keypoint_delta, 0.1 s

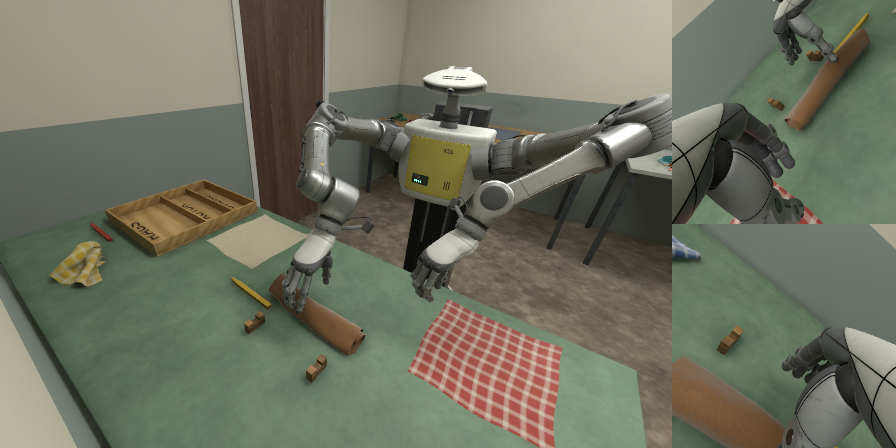R -38 497 541, -2 100 -2, -60 -2 -80, 99, tips 10 -4 134, 25 110 136, 7 111 136, -11 111 132. L 232 466 536, 0 100 0, 88 0 47, 32, tips 15 -27 134, 25 -75 135, 6 -75 136, -11 -75 132. Base. Camera 1410, 1 50 87, 100 -3 0

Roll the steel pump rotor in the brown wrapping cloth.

R502514500497498495507500509t501503500i500495500m500496499r500495500 L500500500496500498504500502t500501500i500500500m500500500r500500500 B500500500
